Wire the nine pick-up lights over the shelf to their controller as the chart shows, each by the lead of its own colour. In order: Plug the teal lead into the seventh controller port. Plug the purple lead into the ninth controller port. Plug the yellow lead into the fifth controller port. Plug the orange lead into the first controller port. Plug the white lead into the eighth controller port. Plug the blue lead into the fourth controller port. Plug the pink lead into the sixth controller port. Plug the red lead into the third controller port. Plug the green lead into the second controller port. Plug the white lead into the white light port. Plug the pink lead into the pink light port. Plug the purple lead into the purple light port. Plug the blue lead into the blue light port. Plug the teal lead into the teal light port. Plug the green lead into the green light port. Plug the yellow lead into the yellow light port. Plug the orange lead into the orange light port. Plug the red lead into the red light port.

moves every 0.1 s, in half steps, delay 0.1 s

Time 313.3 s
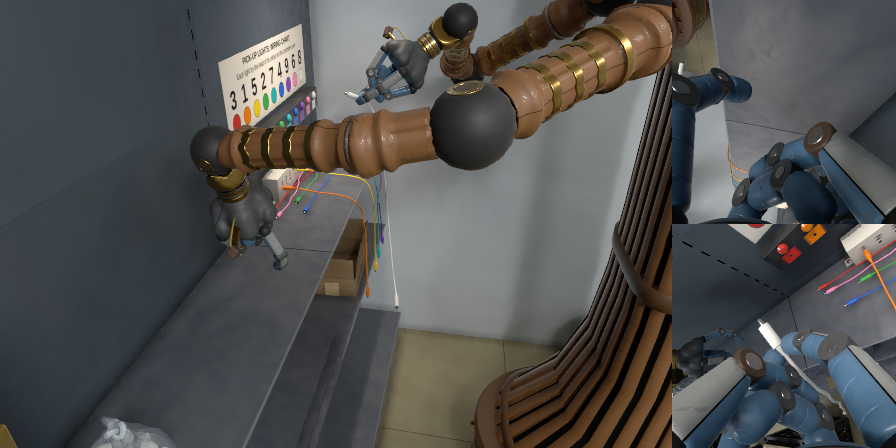C528 R513581558419558492559581493000t500527637i510499678m500476593r490499678e605587650 L453633472510592538430534437000t500473637i554500679m500520589r445500679e540548402

R523542592503508486500e572518540
R523542592503508486500 Lt500496492
R524538594502508489500 Lm500500504
R526538595502508489500 Lm500500504
R526536595502510487500
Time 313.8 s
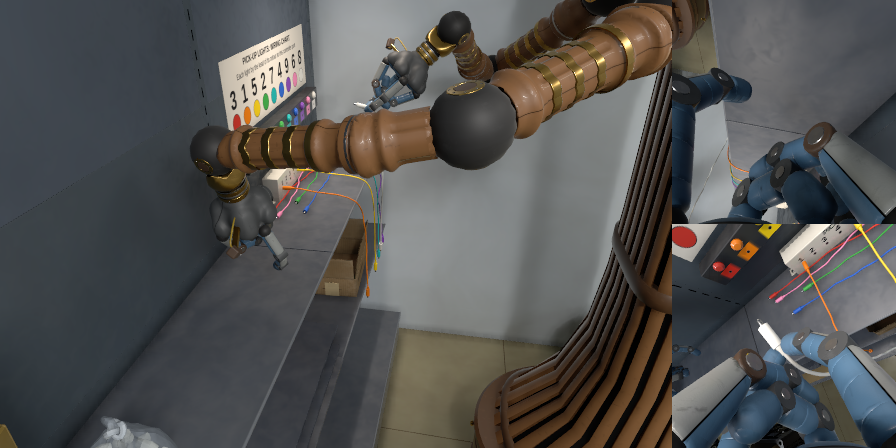C528 R519592581425566498566575491000t500527637i510499678m500476593r490499678e623591659 L453633472510592538430534437000t500473637i554500679m500520590r445500679e540548402

R524536594503510486500e563502526 Lt500496491
R519536593502508489500
R514538591502508489500 Lt500496492
R511542588502508489500
R506544585503508490500
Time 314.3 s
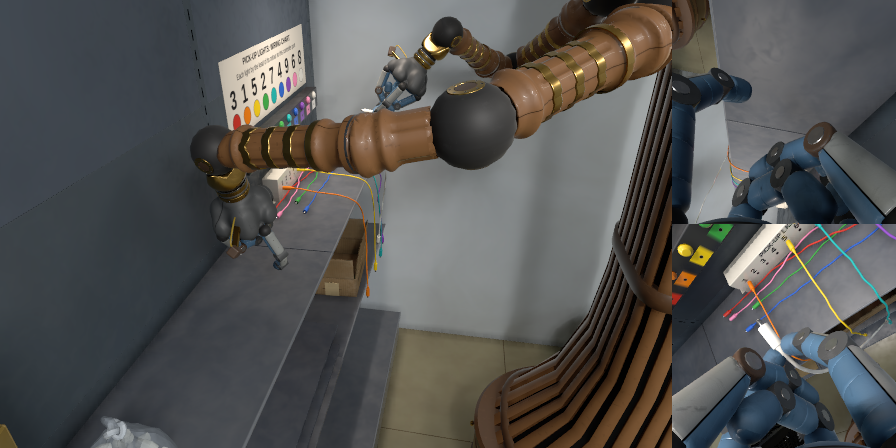C528 R524603607433574505573567486000t500527637i510499678m500476593r490499678e643591666 L453633472510592538430534437000t500473637i554500679m500520590r445500679e540548402

R498546582503508490500e532500505
R491548576501508491500 Lt500496491
R484552568502506493500
R476552562502506495500 Lt500496492
R470554558502506495500 Lt500496491
